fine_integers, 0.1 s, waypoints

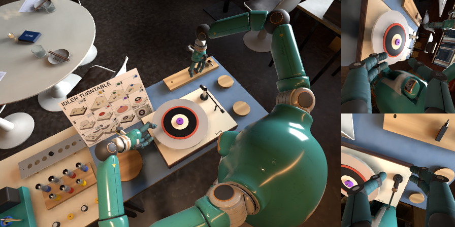R 521 -257 199, -2 18 -98, -1 -98 -18, 50, tips 0 -34 145, 12 33 147, -12 33 147. L 429 188 281, -4 -77 -64, -2 -64 77, 44, tips 0 31 145, 12 -30 147, -12 -30 146. Base. Camera 112 384 1063, 35 -35 -87, -76 -65 -4
52071,-25656,19883,-29617,181,383,5004,0,-3427,14525,1152,3288,14672,-1151,3285,14650,42942,18812,28133,22672,-441,-321,4383,0,3111,14529,1151,-3006,14666,-1152,-2958,14621,0,0,0

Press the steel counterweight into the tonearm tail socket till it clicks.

54656,-32524,18208,-30477,484,295,5001,0,-3438,14522,1152,3297,14665,-1152,3263,14640,42934,18820,28149,22672,-440,-322,4368,0,3142,14562,1151,-2968,14589,-1151,-2980,14611,-8,1,0
